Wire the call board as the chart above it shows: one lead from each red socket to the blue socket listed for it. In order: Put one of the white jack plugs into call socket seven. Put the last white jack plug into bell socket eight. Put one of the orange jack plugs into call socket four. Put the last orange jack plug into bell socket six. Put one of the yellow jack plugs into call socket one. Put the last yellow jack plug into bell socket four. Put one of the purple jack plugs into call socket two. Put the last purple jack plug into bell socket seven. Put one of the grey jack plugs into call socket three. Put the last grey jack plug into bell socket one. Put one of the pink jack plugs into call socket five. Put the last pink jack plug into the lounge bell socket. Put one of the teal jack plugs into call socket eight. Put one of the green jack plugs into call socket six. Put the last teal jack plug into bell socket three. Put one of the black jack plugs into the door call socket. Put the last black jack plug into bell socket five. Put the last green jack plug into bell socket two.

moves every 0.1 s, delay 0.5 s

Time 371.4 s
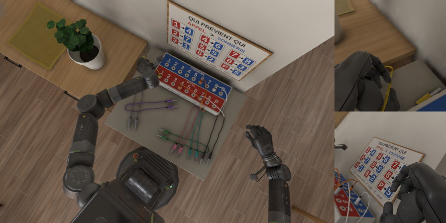C581 R588714264465560572473420554011t517529606i518565608m506543574r490541566l479539560e586673154 L474754360529587540581500441009t517470606i518437608m506456567r491460561l479460554e411713287

L501492498t499515507i499492506
L501486498500499500500t499523513i499487514
L501480498501498500500t499525515i499489515l501501501
L501476497501497501500t501519509
L499473497501496501500t502509503i500499503
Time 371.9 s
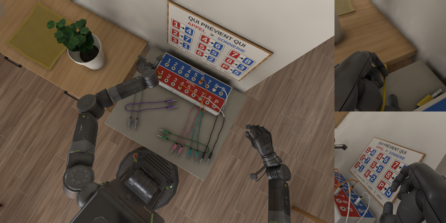C581 R588714265465560572473420554011t517529606i518565608m506543574r490541566l479539560e586673154 L473754360529587540581500441023t516478606i516425608m506457574r490459566l478460559e411713287

L495473499501496501500t501498501i500499502
L492473501501496502500t500501501i500493501
L492473501501495502500t500507500i500488500
L493472501501495501500t501514498i501487498e503487505
L494474500501496501500t501511497
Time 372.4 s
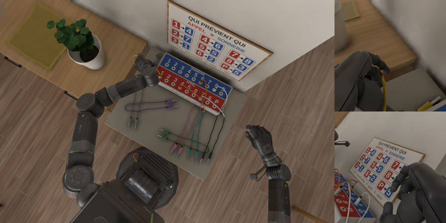C581 R588714264465560572473420554011t517529606i518565608m506543574r490541566l479539560e586673154 L472746360526587542583502444055t514503623i515410624m506457574r490460566l479461560e411711288

L495476500501497502500t501507498i500496499
L497480500501497501500t501502499
L498484500500497501500t501500500
L499487500500498501500t501497501
L499492499t501496501
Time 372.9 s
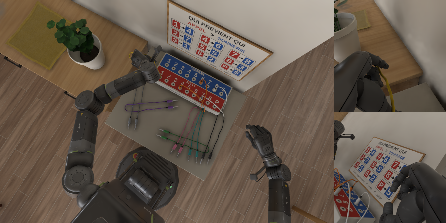C581 R588714264465560572473420554011t517529606i518565608m506543574r490541566l479539560e586673154 L469732361521586546587505451071t515512623i515397624m506457574r490460566l479461560e412706290

Lt500496501
Lt500496501
Lt500496501
hold
Lt501497500
